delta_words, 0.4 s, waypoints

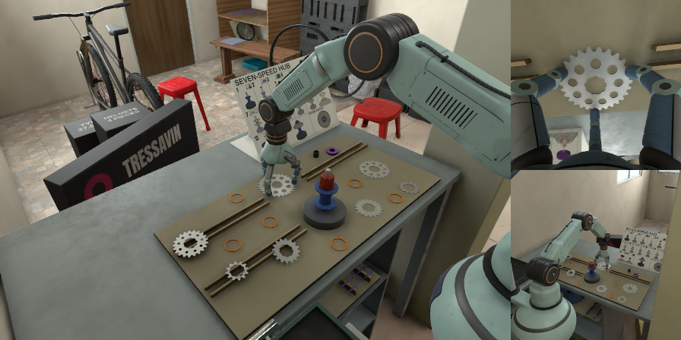R 38 643 837, -1 100 0, -100 -1 -6, 94, tips 0 -54 146, 49 27 146, -49 26 146. Base. Camera 1490, -3 58 81, 100 4 0

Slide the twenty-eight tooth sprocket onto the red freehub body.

R up 6 ccw 1 close 15t500522497i468482494m533484493 B500500500
